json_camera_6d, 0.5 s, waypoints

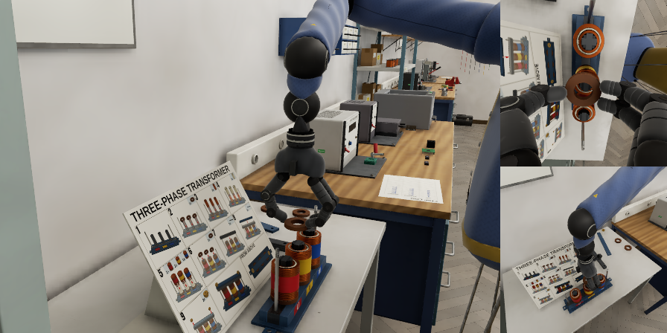R 107 126 1007, -1 97 26, 91 11 -40, 48, tips 0 -37 161, 15 33 160, -15 33 160. Base. Camera 551, 1 -97 -26
{"arm": {"position": [0.107, 0.126, 1.007], "rotation": [0.416, -0.234, 0.879, 0.910, 0.113, -0.400], "gripper": 0.048, "thumb": [0.000, -0.037, 0.161], "index": [0.015, 0.033, 0.160], "middle": [-0.015, 0.033, 0.160]}, "base": [0.000, 0.000, 0.000]}

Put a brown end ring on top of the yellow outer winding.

{"arm": {"position": [0.110, 0.157, 1.006], "rotation": [0.412, -0.229, 0.882, 0.911, 0.109, -0.397], "gripper": 0.033, "thumb": [0.000, -0.031, 0.159], "index": [0.015, 0.029, 0.159], "middle": [-0.015, 0.027, 0.158]}, "base": [0.000, 0.000, 0.000]}
